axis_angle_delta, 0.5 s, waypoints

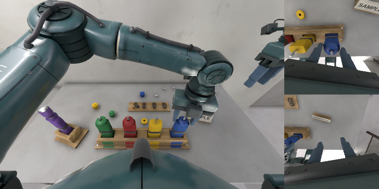R 380 -379 292, 0 0 -100, 25 -97 0, 50. L 309 -151 175, 0 0 -100, -26 -97 0, 50. Base. Head 0 45. Camera 111 0 502, 71 0 -71, 0 -100 0

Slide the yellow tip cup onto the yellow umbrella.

right position: 0.4 6.0 -1.9; rotation: 0.00 -0.01 -1.00 8.1; gripper: 5.6
left position: 0.7 3.4 5.8; rotation: -0.01 -0.65 -0.76 0.5
base: -0.1 -0.1 0.0
head: -0.4 0.0
